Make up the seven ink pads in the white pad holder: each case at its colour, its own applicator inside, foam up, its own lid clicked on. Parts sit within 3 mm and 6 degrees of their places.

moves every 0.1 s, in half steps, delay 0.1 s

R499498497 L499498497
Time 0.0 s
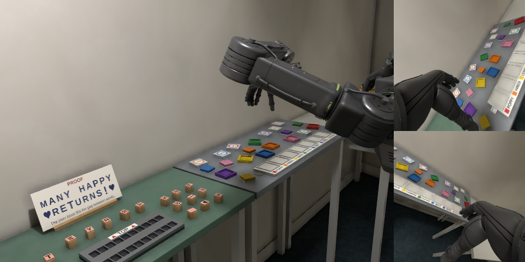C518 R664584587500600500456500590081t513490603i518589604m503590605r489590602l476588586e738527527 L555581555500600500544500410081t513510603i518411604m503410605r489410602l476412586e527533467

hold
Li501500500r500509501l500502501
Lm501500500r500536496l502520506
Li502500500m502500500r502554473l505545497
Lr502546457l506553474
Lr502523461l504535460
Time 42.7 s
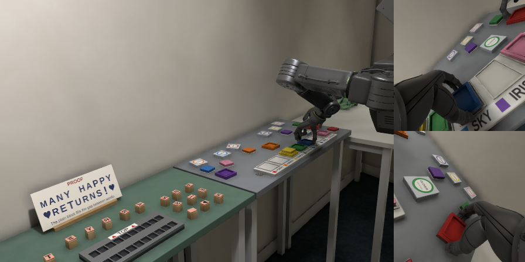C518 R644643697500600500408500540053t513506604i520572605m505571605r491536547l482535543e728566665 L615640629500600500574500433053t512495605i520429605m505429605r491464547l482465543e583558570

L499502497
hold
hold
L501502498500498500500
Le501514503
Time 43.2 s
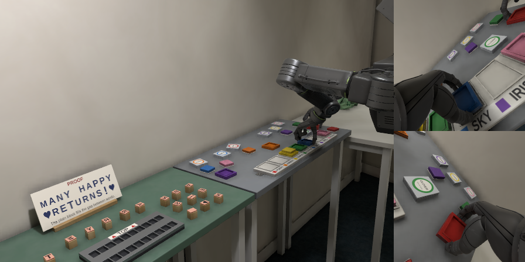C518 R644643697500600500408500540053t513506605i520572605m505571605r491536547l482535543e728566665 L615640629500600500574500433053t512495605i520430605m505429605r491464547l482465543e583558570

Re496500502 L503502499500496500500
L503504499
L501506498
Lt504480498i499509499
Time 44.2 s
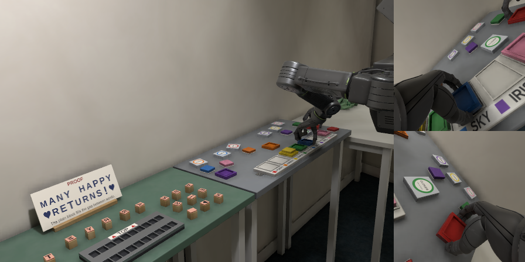C518 R644643697500600500408500540053t513506605i520572605m505571605r491536547l482535543e728566665 L615640629500600500575500434053t512495604i520430605m505429605r491464547l482465543e583560570

L503498499
L503500499501498498500
hold
L501504498
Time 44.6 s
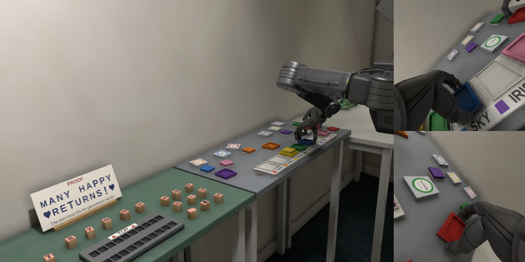C518 R644643697500600500408500540053t513506605i520572605m505571605r491536547l482535543e728566665 L615640629500600500576500435053t513495604i520429605m505429605r491464547l482465543e583560570

Rt500519498 L502506497500500500500
hold
hold
L501504496498504499500
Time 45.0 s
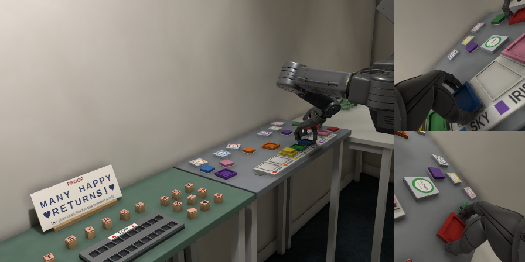C518 R644643697500600500408500540053t513506604i520572605m505571605r491536547l482535543e728566665 L616640629500600500576501435053t513495604i520429605m505429605r491464547l482465543e583560570

L501500496498506499500
hold
L499502497t501481498
L499504497
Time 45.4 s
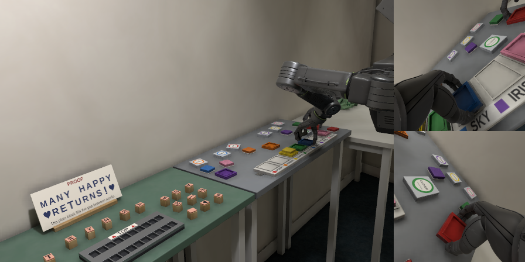C518 R644643697500600500408500540053t513506604i520572605m505571605r491536547l482535543e728566665 L615640629500600500574500433053t514495604i520429605m505429605r491464547l482465543e583560569

L499506497
hold
hold
L499504497t500485500i500507500m500506500
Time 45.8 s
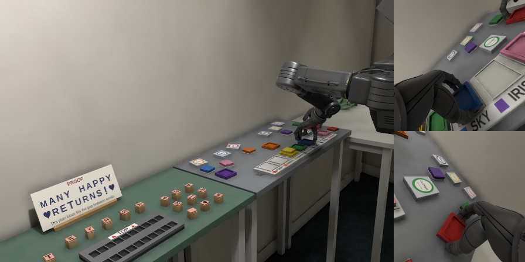C518 R644643697500600500408500540053t513506604i520572605m505571605r491536547l482535543e728566665 L615640629499600500574500433053t514495604i520429605m505429604r491464547l482465543e583560569

R499496497 L499502497t500495500i500502500m500502500
R499484497 Lt500501500i500499500m500499500
R497470493500498500500 Lt500501500i500499500m500498500
R489452481500492500500 L499500497t500501500i500498500m500497500
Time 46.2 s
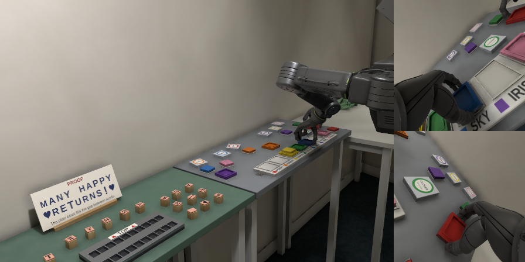C518 R644642697500600500408500540053t513506604i520572605m505571605r491536547l482535543e728565665 L615640629500600500574500433055t514497604i520428605m505429604r491464547l482465543e583560569

R479442463500486500500 L501496496t500502500i500497500m500497501
R460442436500478500500 L498482496t500505500i500493500m500493501r500501501l500500501
R445450409500474500500 L494466494t500503500r500502503e501460496
R430466388500470500500 L470454483i500496500r500502505l500501503e492440483
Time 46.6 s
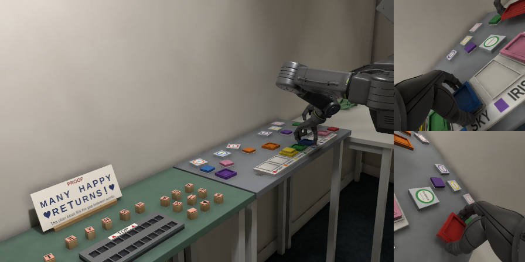C518 R640634691500600500406500533053t513506604i520572605m505571605r491536547l482535543e729563665 L615639629500600500574500433064t513500604i520423605m505424605r491465548l481465543e582559569

R422482375500468500500 L444454468t499496500i500504500m500504500r500501507l501502507e475436462
R419492368500468500500 L412466452t499494500r500500506e450448434
R415496366500468500500 L387480439500498500500i500505500m500505500e435464412
R415498363498468499500e409490515 L373490431t500495500i500504500m500503500e430476399
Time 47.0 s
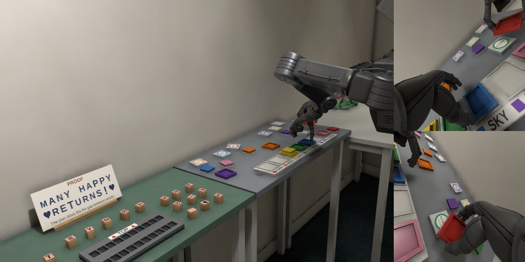C518 R628631673500600501401500517053t513506604i520572605m505571605r491536547l482535543e720562667 L607633625500600500574500433059t513497604i520425605m505426605r491466555l482467549e576550561

R415498363500468500500e400492511 L368496428t500495500m500503500e432482391
R416498364500468500500e395492508 L366498427500498500500t500498500m500501500
R416500364499468502500e389498502 L366498427t500495500i500503500m500503500e437512373
R416500364499468502500e382500495 L367498425t500501500i499500500m501500500e441530364
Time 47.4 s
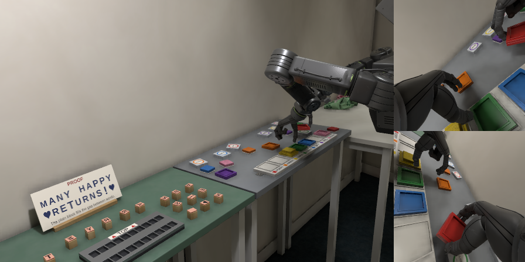C518 R615631652500600501400500500053t513506604i520572605m505571605r491536547l482535543e704560668 L586633614500600500575500434052t513493604i520428605m505428605r491466556l482467550e566548543

R416500364499468502500 L364498426500498500500t500501500e449538359
R416500364500468500500 L364500426i500499500m500499500e461542365
R416498364500468500500 L364500426e475536374
R416498364500466500500 L364500426e485528383
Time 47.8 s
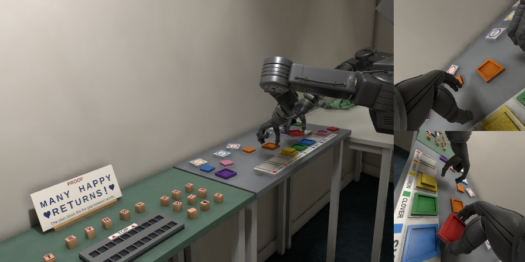C518 R602632632500600501402500483053t513506604i520572605m505571605r491536547l482535543e685560666 L565632603501600500575500434052t513493604i520429605m505429605r491466556l482467550e559554522

R416498364499468502500 L364500426e493532390
R416498364499468502500 L366498427501498503500
R418498366499468502500 L366498427
R418500366499468502500 L366500427499496502500
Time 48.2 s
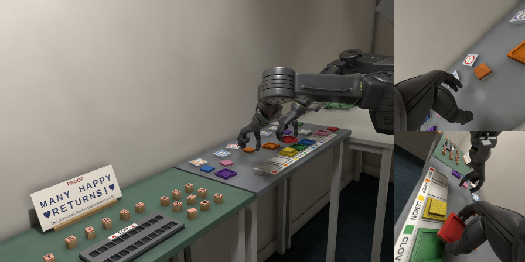C518 R588632611500600501406501466053t513506604i520572605m505571605r491536547l482535543e665561658 L544633592500600500576500434052t513493604i520429605m505429605r491466556l482467550e558558505

R417498367499468502500 L365498429e507518442
R417498367499468502500 L365498429
R419498368499468502500e400522404 L368498431502498501500
R424502374499468502500e415540404 L381502437
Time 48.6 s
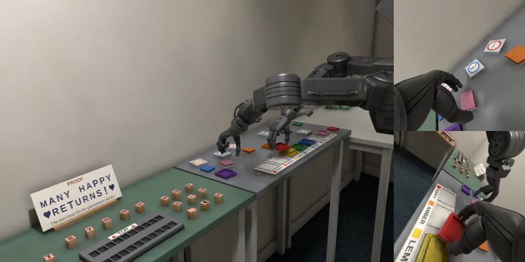C518 R575632590501600501413501450053t513506604i520572605m505571605r491536547l482535543e648564644 L523633581501600500576499435052t513493604i520429605m505429605r491466556l482467550e559560497

R429506385499468502500e430566406 L399508446
R443518408499468502500e448588416 L428516460501498503500
R458530432499468502500e467590430 L453522474
R477536461499472502500e482578450 L477518487499498502500
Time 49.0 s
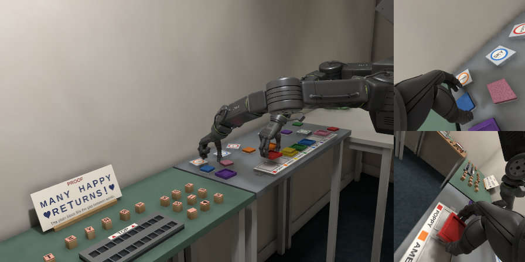C518 R564633573501600500423501436053t513506604i520572605m505571605r491536547l482535543e639574631 L507635572501600501577500436052t513493604i520429605m505429605r491466556l482467550e559562497

R490534482499476502500t499519498i498491500m501490498e493562467
R499522494499482502500e499542480
hold
R503504499 L503498499
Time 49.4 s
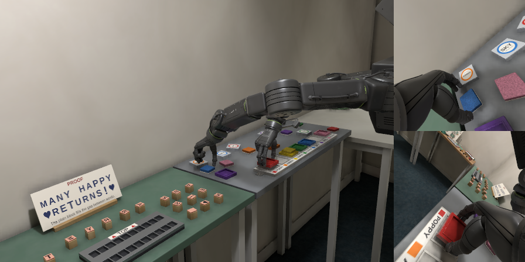C518 R562638569500600500432500426053t512506604i519572606m506572605r491536547l482535543e638582627 L505637571500600500577500436052t513493604i520429605m505429605r491466556l482467550e559562497

hold
Rt502519498
hold
hold
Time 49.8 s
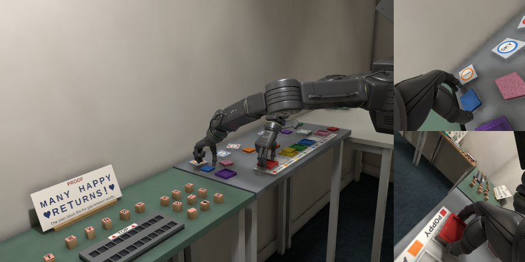C518 R562639569500600500433500425053t512506604i519572606m506572605r491536547l482535543e638583627 L505637571500600500577500436052t513493604i520429605m505429605r491466556l482467550e559562497

hold
R505498503
R506498506 L506496502
hold
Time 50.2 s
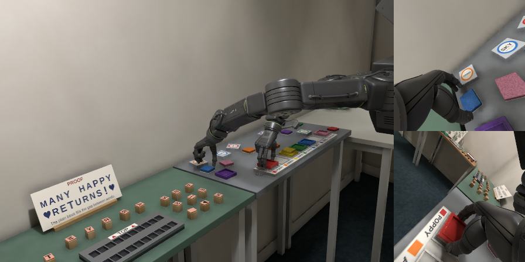C518 R562639569500600500433500425053t512506604i519572606m506572605r491536547l482535543e638583627 L505637571500600500577500436052t513493604i520429605m505429605r491466556l482467550e559562497

hold
hold
hold
R503500499 L504506501
R503502499502502501500e501514496 L505514503500498500500
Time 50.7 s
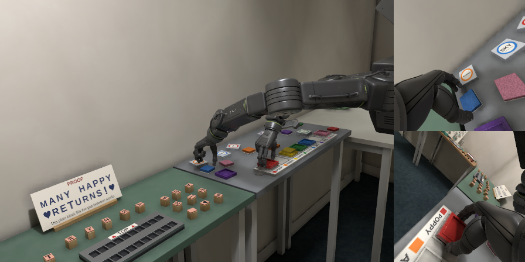C518 R562639570500600500433500426053t512506604i519572606m506572605r491536547l482535543e639583627 L505637572500600500577500437052t513493604i520429605m505429605r491466556l482467550e559562497

R503506499e502520494 L505524503
R503508499e503526492 L506528502t500497500i500503500m500503500
R506506499e502518494 L504526501t500495500i500505500m500505500
R506504499500500500500t503519498i500491499m499490498 L504520501t500495500i500505500
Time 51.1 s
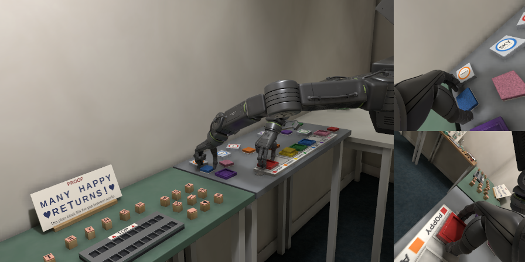C518 R562640570500600500433500426053t512506604i519572606m506572605r491536547l482535543e639586627 L505641572500600500578500437048t513491604i520431605m505431605r491466556l482467550e559564499

R503500499 Lt500495500i500505500m500505500
R501500503 Lt500496500i500505500m500505500
L503500499t500496500i500505500m500505500
R503502502 Lt500499500i500501500m501500500
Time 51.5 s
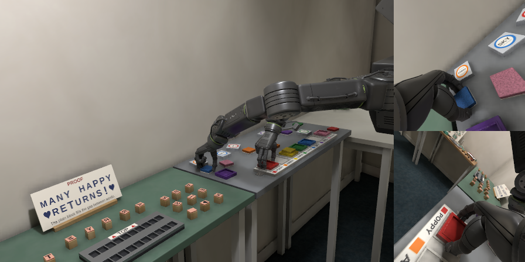C518 R562640570500600500433500426053t514506605i520572605m505571605r491536547l482535543e639586627 L506642572500600500578500437039t513488605i520436605m505436605r491466556l482467550e559565499

R504502501 Lt500492499i500502499m500502499r500500499l500500499
Lt501485497i499505499m500505498r500500497l500500498
Rt500519498 Lt501481497i499508499m500508498
Lm500508498l501500498
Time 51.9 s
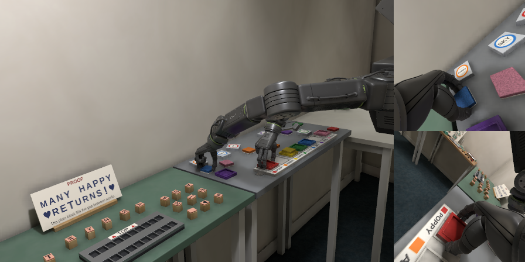C518 R562640570500600500433500426053t514506605i520572605m505571605r491536547l482535543e639586627 L505643572500600500578500437037t513486604i520436605m505436605r491466553l482467548e559565499

Lt501482497i499510499m500510498r500500498l501499498
Lr500500498
Rt500514499i500493500m500493499 Lr500500498l500500498
R504500501t500505500i500498500m500497500 Li499510498r500500498l500500498
R504498501t500499500i500501500m500501500
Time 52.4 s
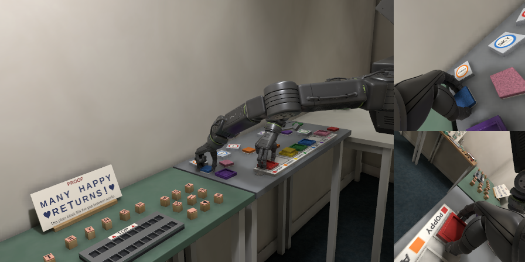C518 R562640570500600500433500426054t513506604i520572605m505572605r491536547l482535543e639586627 L505642572500600500578500437037t513486605i520436605m506436605r492466551l482467546e559565499

Rt500499500i500501500m500501500 Lr500500498l500500498
R503498499t500498500i500502500m500502500
R503496499t500498500i500502500m500502500
R503492499t500495500i500505500m500505500r500499501l500499501 L504496501r500499498l500499499
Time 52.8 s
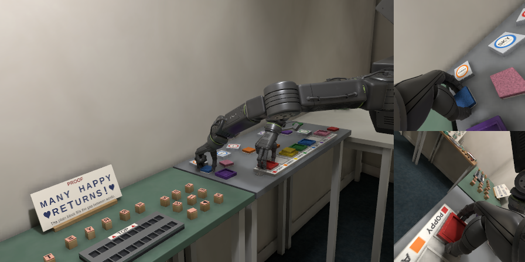C518 R562640570500600500433500426058t513504604i520574605m505574605r491536547l482535543e639586627 L505642572500600500578500437037t513486605i520437605m506436605r492466549l482467544e559565499

R504478501t500496500r500499504l500500502 L504486501
R508464505500502500500r500499503l500498504 L508470503
R525456524500510500500r500499506l500499502 L521452509
R546454547500520500500t500503500i500497500m500497500r500499505l501498505 L538440518
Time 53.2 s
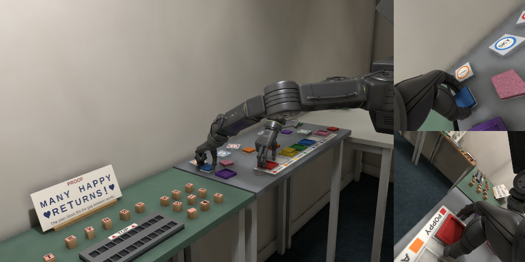C518 R564635571500600501431500428066t513500604i520579605m505578605r491534552l481534546e640584629 L507638573500600500578500437037t513486605i520437605m506436605r492465547l482466543e559564498

R571466575500532500500t500505500i500495500m500494500e560472594 L567440532500502500500
R591478595500540500500i500495500e579476606 L595450548
R602490607500546500500t500505500i500496500m500496500e595482607 L617466559
R607496610498548499500t500505500e609486604 L628480564500502500500
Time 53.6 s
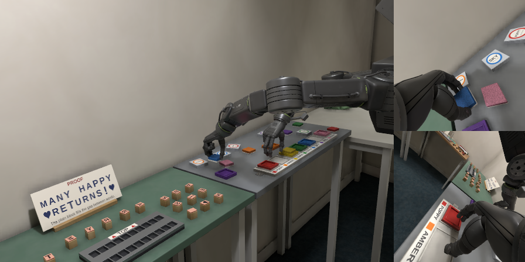C518 R574632583500600501419500441056t513505604i520573605m505573605r491534555l482533550e651580644 L518631579500600500577500437037t513486605i520437605m506436605r492465547l482466543e559560497

R609498611498548499500t500502500i500498500 L634490566
R609500611498548499500t500505500i500497500m500497500 L636496567e493496548
R608500613500548500500t499500500i500499500m500499500 L637498568500502500500e492494559
R609500614501548498500 L639498569t502481496m499509498r500499499l500499499e493494577
